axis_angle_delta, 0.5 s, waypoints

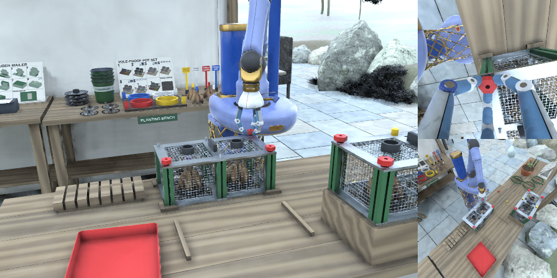R 323 -110 163, -1 1 -100, 74 -67 -1, 23, tips 0 -19 145, 18 10 146, -16 10 146. Base. Camera 1537 -595 584, -91 24 -33, 27 96 -3

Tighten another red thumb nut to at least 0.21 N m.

position: 0.0 0.0 0.0; rotation: -0.01 0.00 -1.00 65.0; gripper: 0.8; thumb: 0.0 2.0 -1.1; index: -2.6 -1.3 -1.6; middle: 2.5 -1.5 -1.7
base: 0.0 0.0 0.0
